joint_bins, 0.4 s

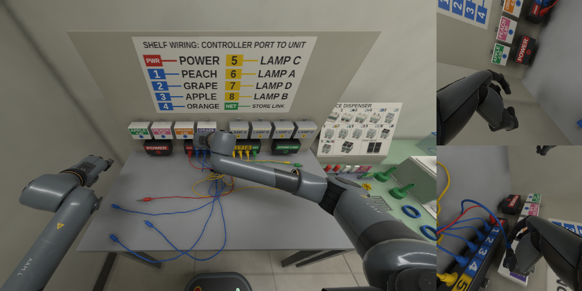R joints 47 34 -62 107 14 -54 -14, 623 39 165, 76 -19 -62, 18 98 -8, 1, tips 17 33 107, 25 56 109, 6 45 63, -14 43 56. L joints -25 40 8 137 9 -59 -2, 459 439 163, 29 52 -81, -95 26 -18, 16, tips 18 -24 108, 26 -69 109, 6 -44 75, -13 -41 67. Torso joints 704. Base. Camera 132 -2 622, 71 -2 -70, -3 -100 0

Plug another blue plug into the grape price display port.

129 129 128 127 130 130 127 1 128 128 128 128 129 128 128 128 128 128 128 128 128 128 128 128 128 128 128 43 128 128 128 128 128 128 128 128 128 128 128 128 128 128 128 128
